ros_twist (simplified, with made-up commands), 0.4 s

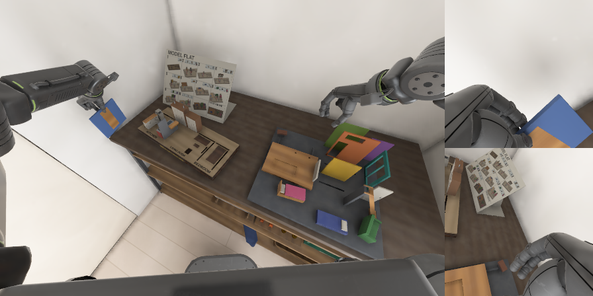R 443 -311 347, 0 0 -100, 98 17 0, 29, tips 13 19 105, 20 60 105, 6 60 105, -8 34 56, -18 33 50. L 674 445 221, 8 2 -100, -40 -91 -5, 0, tips 13 -33 104, 20 -46 105, 5 -46 105, -9 -35 47, -18 -35 43. Base. Camera 129 -5 642, 61 -3 -79, -6 -100 0

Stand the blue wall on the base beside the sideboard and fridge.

right_twist: {linear: {x: -0.001, y: -0.004, z: -0.001}, angular: {x: 0.00, y: 0.00, z: 0.00}}
right_gripper: {position: 0.029}
right_thumb: {thumb_x: 0.000, thumb_y: 0.000, thumb_z: 0.000}
right_index: {index_x: 0.000, index_y: 0.000, index_z: 0.000}
right_middle: {middle_x: 0.000, middle_y: 0.000, middle_z: 0.000}
right_ring: {ring_x: 0.000, ring_y: 0.000, ring_z: 0.000}
right_little: {little_x: 0.000, little_y: 0.000, little_z: 0.000}
left_twist: {linear: {x: -0.001, y: -0.003, z: 0.003}, angular: {x: 0.00, y: 0.00, z: 0.00}}
left_gripper: {position: 0.000}
left_thumb: {thumb_x: 0.000, thumb_y: 0.000, thumb_z: 0.000}
left_index: {index_x: 0.000, index_y: 0.000, index_z: 0.000}
left_middle: {middle_x: 0.000, middle_y: 0.000, middle_z: 0.000}
left_ring: {ring_x: 0.000, ring_y: 0.000, ring_z: 0.000}
left_little: {little_x: 0.000, little_y: 0.000, little_z: 0.000}
cmd_vel: {linear: {x: 0.006, y: 0.014}, angular: {z: -0.040}}
